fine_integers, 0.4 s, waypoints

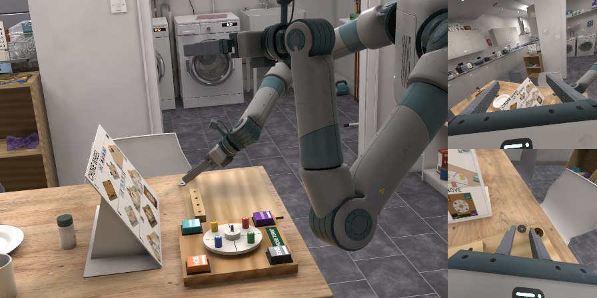R 723 -311 41, 76 -19 -62, -25 -97 -1, 37. L 573 205 539, 70 -70 -14, -71 -70 -11, 128. Base. Camera 484 1402 738, 7 -94 -33, -100 -5 -6
72301,-31088,4065,27189,-3488,13169,3700,57252,20499,53919,18934,-9003,17113,12800,0,0,0

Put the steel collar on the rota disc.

73885,-30842,5064,25705,-6525,12484,3700,57276,20564,53905,18943,-9010,17101,12800,-16,-4,1
